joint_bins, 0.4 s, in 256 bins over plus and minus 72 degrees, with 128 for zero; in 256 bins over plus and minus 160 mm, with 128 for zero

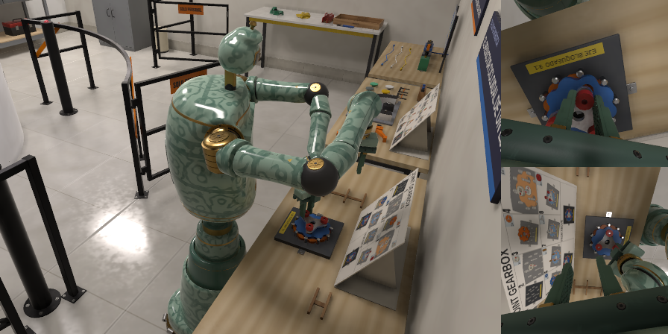R joints 105 39 -78 103 -128 135 111, 444 -178 345, 1 0 -100, -100 9 -1, 36. L joints 103 -9 -123 95 -101 65 -150, 344 -71 74, 0 0 -100, 78 62 0, 26. Torso joints 383. Base. Camera 166 -1168 968, -3 84 -54, 100 6 4

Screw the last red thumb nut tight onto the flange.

128 128 128 128 128 128 128 84 128 128 128 128 128 128 128 84 128 128 128 128
